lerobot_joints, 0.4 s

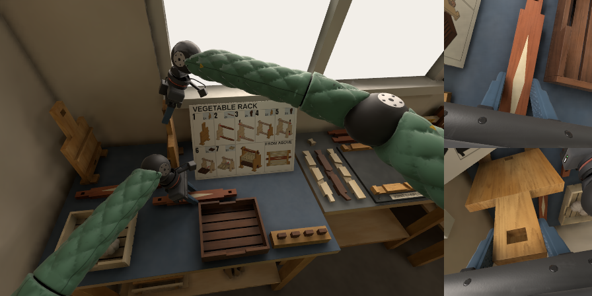R joints 94 -8 -88 47 -73 72 -36, 933 348 272, 1 44 -90, -100 2 0, 60. L joints 52 57 -59 102 95 -75 -58, 748 291 23, -4 -50 -87, -100 8 0, 37. Torso joints 639. Camera 327 294 711, 67 -17 -72, -22 -98 2
{"right_j1.pos": 94.5, "right_j2.pos": -7.7, "right_j3.pos": -87.7, "right_j4.pos": 46.8, "right_j5.pos": -73.4, "right_j6.pos": 72.4, "right_j7.pos": -36.0, "right_grip.pos": 54, "left_j1.pos": 52.4, "left_j2.pos": 57.0, "left_j3.pos": -59.2, "left_j4.pos": 102.1, "left_j5.pos": 94.9, "left_j6.pos": -75.1, "left_j7.pos": -58.0, "left_grip.pos": 34, "t1.pos": 639.3}

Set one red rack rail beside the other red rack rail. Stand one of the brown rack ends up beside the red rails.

{"right_j1.pos": 94.7, "right_j2.pos": -7.7, "right_j3.pos": -87.6, "right_j4.pos": 46.6, "right_j5.pos": -73.2, "right_j6.pos": 72.7, "right_j7.pos": -36.0, "right_grip.pos": 45, "left_j1.pos": 55.5, "left_j2.pos": 59.9, "left_j3.pos": -57.4, "left_j4.pos": 105.9, "left_j5.pos": 98.2, "left_j6.pos": -78.4, "left_j7.pos": -55.4, "left_grip.pos": 25, "t1.pos": 640.7}
